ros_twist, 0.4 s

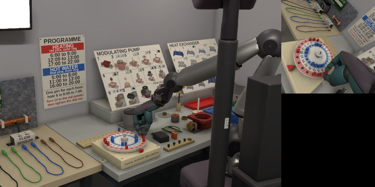R 298 258 76, 0 0 -100, 67 74 1, 0, tips 15 36 124, 17 56 126, 7 45 62, -10 43 56, -22 41 51. Base. Camera -823 703 585, 89 -35 -28, -36 -93 1

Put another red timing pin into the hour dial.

twist: {linear: {x: 0.001, y: 0.000, z: -0.010}, angular: {x: 0.00, y: 0.00, z: 0.00}}
gripper: {position: 0.000}
thumb: {thumb_x: 0.002, thumb_y: 0.001, thumb_z: -0.002}
index: {index_x: 0.000, index_y: 0.000, index_z: 0.000}
middle: {middle_x: 0.000, middle_y: 0.000, middle_z: 0.000}
ring: {ring_x: 0.000, ring_y: 0.000, ring_z: 0.000}
little: {little_x: -0.001, little_y: 0.003, little_z: 0.000}
cmd_vel: {linear: {x: 0.000, y: 0.000}, angular: {z: 0.000}}
